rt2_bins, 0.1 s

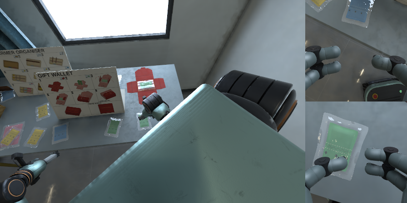R 350 -243 834, 21 -5 -98, -21 -98 1, 22, tips 0 -20 130, 12 19 130, -12 19 130. L 468 254 934, 56 -12 -82, -21 -98 0, 40, tips 0 29 130, 12 -28 131, -12 -28 131. Base. Camera 100 -44 1548, 37 -34 -86, -68 -74 0

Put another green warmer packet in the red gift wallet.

0 128 128 128 128 128 128 209 128 128 128 128 128 128 128 128 128 128 128 128 128 128 128 174 128 128 128 128 128 128 128 128 128 128 128 128
